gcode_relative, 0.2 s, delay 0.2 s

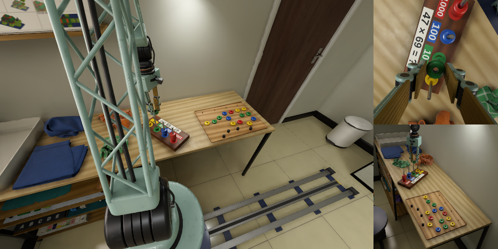R -64 -569 206, -2 0 -100, 71 70 -2, 39. Base. Head -108 44. Camera -45 132 727, -22 -69 -69, -95 31 0

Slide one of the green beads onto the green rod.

G91 G1 X0.8 Y0.3 Z-0.3 A0.0 B0.0 C0.0 S0.0
